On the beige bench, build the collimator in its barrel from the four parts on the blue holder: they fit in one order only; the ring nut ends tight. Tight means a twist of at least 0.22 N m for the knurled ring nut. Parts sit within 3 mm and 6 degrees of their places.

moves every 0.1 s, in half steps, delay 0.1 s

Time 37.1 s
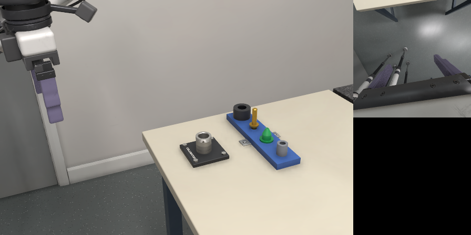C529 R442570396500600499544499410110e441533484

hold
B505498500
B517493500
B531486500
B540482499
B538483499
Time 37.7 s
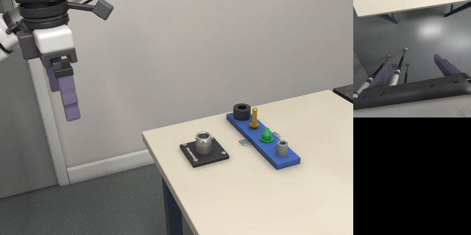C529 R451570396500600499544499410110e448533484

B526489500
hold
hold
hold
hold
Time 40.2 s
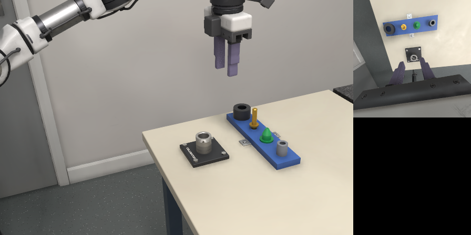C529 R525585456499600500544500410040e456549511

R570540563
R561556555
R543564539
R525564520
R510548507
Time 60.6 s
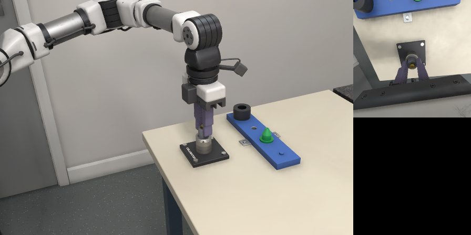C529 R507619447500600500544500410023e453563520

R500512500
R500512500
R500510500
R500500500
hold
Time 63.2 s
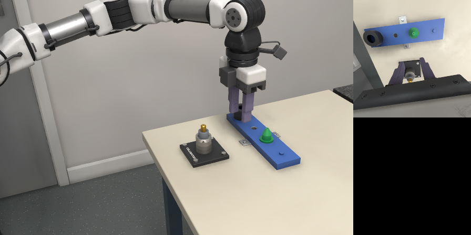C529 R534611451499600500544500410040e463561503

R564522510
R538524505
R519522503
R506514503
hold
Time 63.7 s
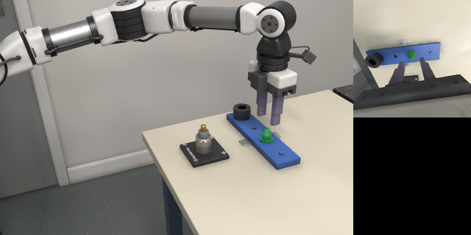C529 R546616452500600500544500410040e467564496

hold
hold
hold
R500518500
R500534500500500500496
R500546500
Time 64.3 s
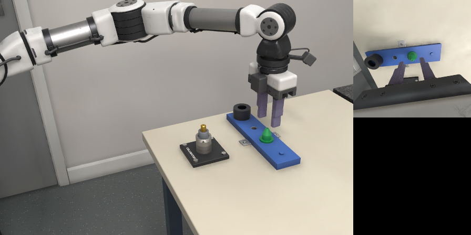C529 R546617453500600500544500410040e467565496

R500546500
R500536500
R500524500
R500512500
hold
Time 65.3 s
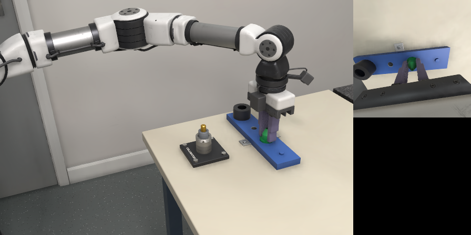C529 R546628453500600500544500410021e467570497

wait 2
R500486500
R499468499
R491442498
R481428497
R459430495
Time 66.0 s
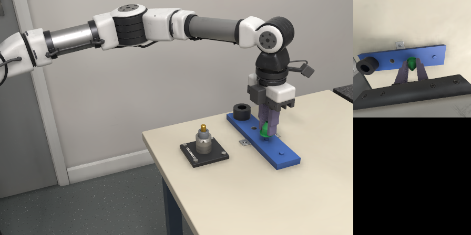C529 R545619452500600500544500410021e466564498

R432446492
R413468488
R404488486
R404498486
R406502487
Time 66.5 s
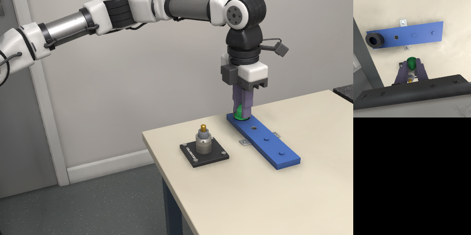C529 R527609450501600500544500410021e459559510

R419502488
R436504490
R460508493
R479510497
R491508498
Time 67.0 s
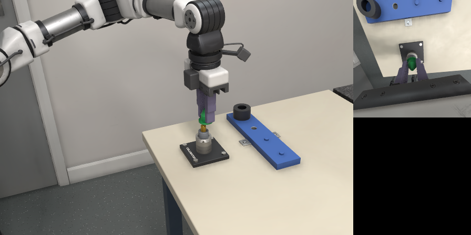C529 R509610447500600500544500410021e453558519

hold
R500500500
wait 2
R500502500
R500504500
R501506501
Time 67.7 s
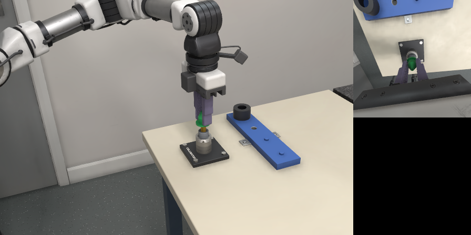C529 R507611447500600500544500410021e453558519

R501510501
R500512500
R500512500
R500510500
R500510500
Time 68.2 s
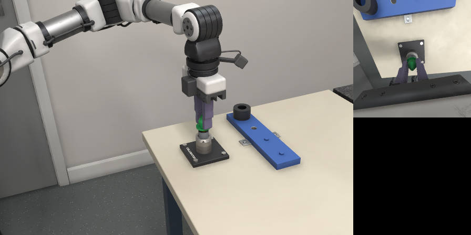C529 R508614447500600500544500410021e453560519

R500512500
R500512500
R500512500
R500514500
R500500500
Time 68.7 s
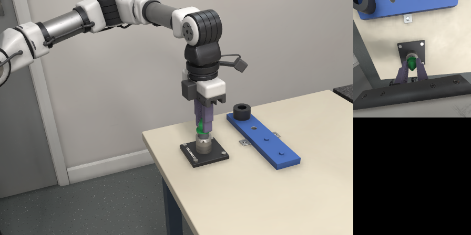C529 R508616447500600500544500410021e453561520

hold
hold
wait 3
R500500500500500500540
R500500500500500500540
R500500500500500500540
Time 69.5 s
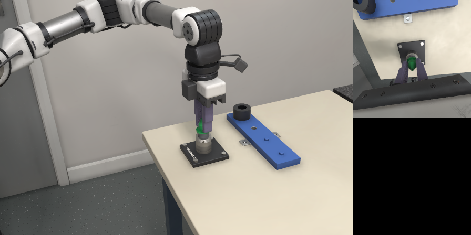C529 R508616447500600500544500410021e453561520

R500500500500500500540
R500500500500500500532
hold
hold
hold
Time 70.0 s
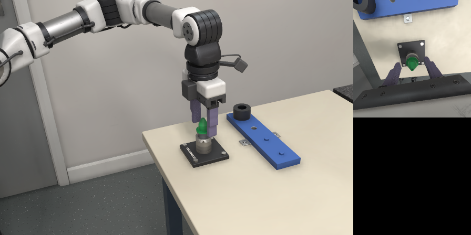C529 R508616447500600500544500410061e453561520

hold
hold
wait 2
R500480500500484500500
R503460503500468500500
R515450519500462500500
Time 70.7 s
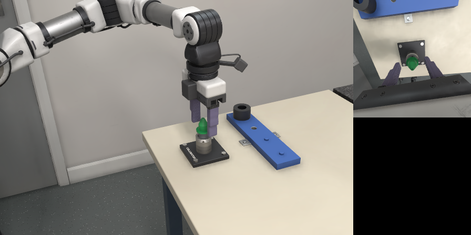C529 R508613447500600500551500414063e453558519

R529458540500464500500
R544476559500464500500
R553492567500464500500
R557502571500462500500
R557504571501462499500
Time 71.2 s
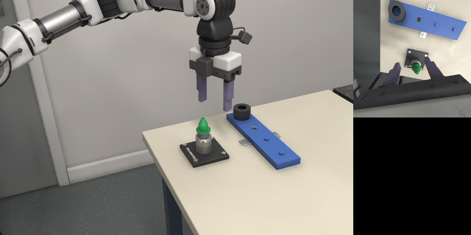C529 R516606458500600500574500433063e451555521

R556504572501464499500
R554506571501464499500
R550518564500464500500
R544532553500464500500
R530542535501462499500
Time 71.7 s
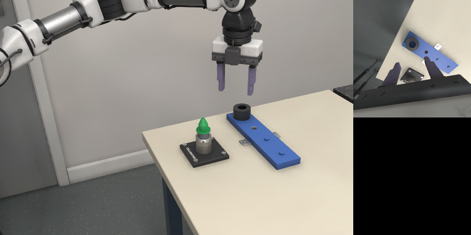C529 R532609478499600500594501465063e452558520

R517542520501462499500
R506532508501464499500
R501522501501466499500
R500510500499478499500
hold
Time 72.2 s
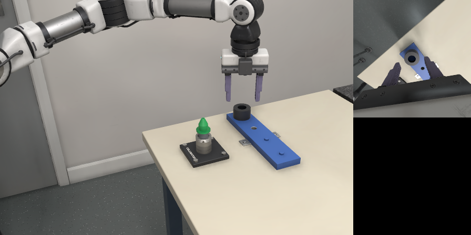C529 R535617482500600500600500496063e453561520

hold
hold
hold
R499516501
R500532503500500500497
R500542503
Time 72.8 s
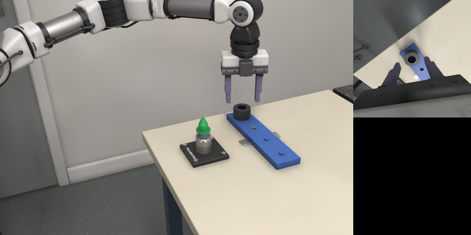C529 R535618482500600499600500498063e453562520

R501542501
R500532500
R500522500
R500512500
hold
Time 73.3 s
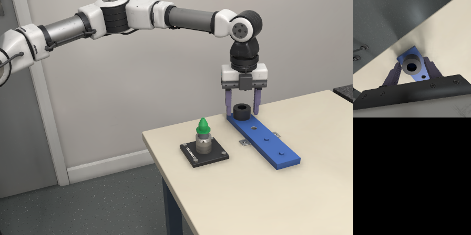C529 R535628482500600499600500498060e453567521

hold
R500500500503500500460
R500500500503500500460
R500500500500500500460
R500498500500500500460
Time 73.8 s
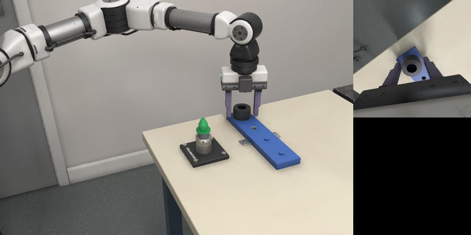C529 R535628482500600501600500498050e453566521

R500500500500500500460
R500500500500500500490
R500500500500500500490
R500500500500500500490
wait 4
R500484500500486500500
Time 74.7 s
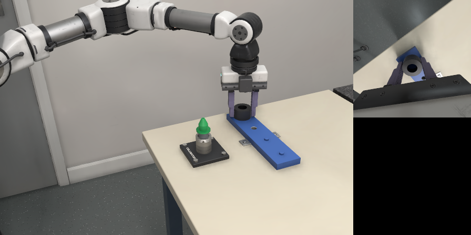C529 R535628482500600500600500498045e453566521

R499464499500470500500
R496440496500462500500
R491424489500462500500
R479418473500464500500
R464428454500464500500
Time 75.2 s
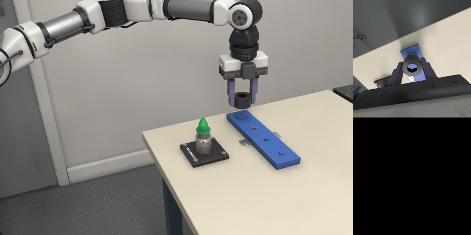C529 R534615481500600500597500525045e452558520

R450450436500464500500
R443474426500464500500
R440490421500462500500
R438496419500462500500
R438500419499464501500
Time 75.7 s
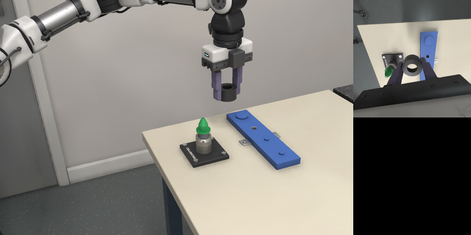C529 R520606463500600501583499556045e450550520

R443502426500464500500
R455512440499462499500
R467522459499462499500
R483524480499462501500
R495520493499466501500
